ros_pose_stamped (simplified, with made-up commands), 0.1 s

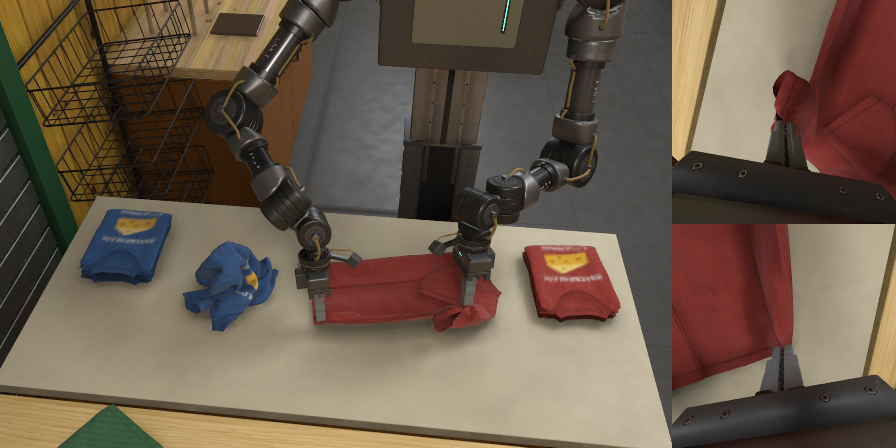R 517 -260 47, 31 10 -95, 92 24 32, 3. L 486 52 108, 32 2 -95, -92 -24 -32, 2. Base. Camera 1431 -111 1205, -72 -9 -69, -12 99 0
right_pose: {position: {x: 0.5165, y: -0.2596, z: 0.0474}, orientation: {x: 0.602, y: 0.781, z: 0.136, w: 0.091}}
right_gripper: {position: 0.0034}
left_pose: {position: {x: 0.4862, y: 0.0523, z: 0.1077}, orientation: {x: -0.778, y: 0.607, z: -0.122, w: 0.108}}
left_gripper: {position: 0.0021}
base: {forward: 0.0000, left: 0.0000, turn_left: 0.000}

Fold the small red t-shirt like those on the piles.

right_pose: {position: {x: 0.5113, y: -0.2603, z: 0.0501}, orientation: {x: 0.600, y: 0.779, z: 0.148, w: 0.103}}
right_gripper: {position: 0.0055}
left_pose: {position: {x: 0.4672, y: 0.0481, z: 0.1134}, orientation: {x: -0.773, y: 0.607, z: -0.144, w: 0.116}}
left_gripper: {position: 0.0050}
